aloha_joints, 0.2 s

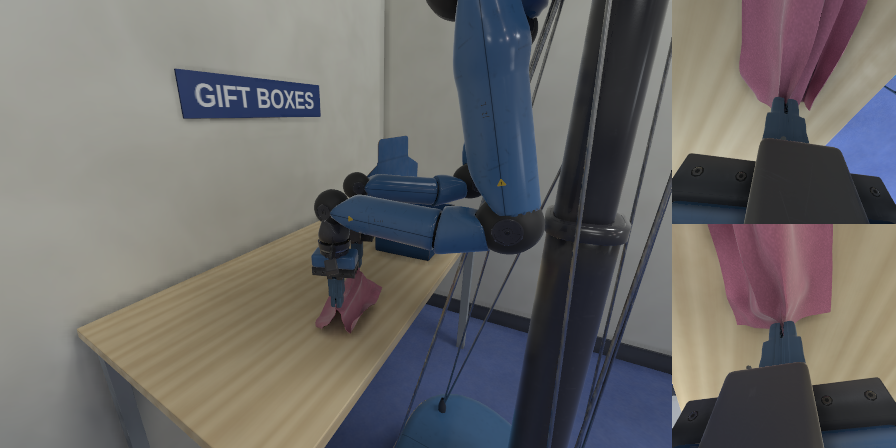R joints -39 4 93 2 -96 -71, 375 37 82, -1 4 -100, 93 36 1, 2. L joints 7 -21 117 2 -96 -76, 308 234 82, 1 -3 -100, -94 -35 0, 2. Torso joints 797. Base. Camera -65 743 471, 56 -77 -31, -82 -57 -4
[0.114, -0.359, 2.033, 0.035, -1.667, -1.320, 0.02, -0.686, 0.077, 1.617, 0.037, -1.675, -1.246, 0.02, 0.797, 0.000, 0.000, 0.000]

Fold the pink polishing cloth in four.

[0.120, -0.368, 2.092, 0.026, -1.704, -1.171, 0.00, -0.698, 0.153, 1.575, 0.036, -1.711, -1.382, 0.00, 0.797, 0.000, 0.000, 0.000]
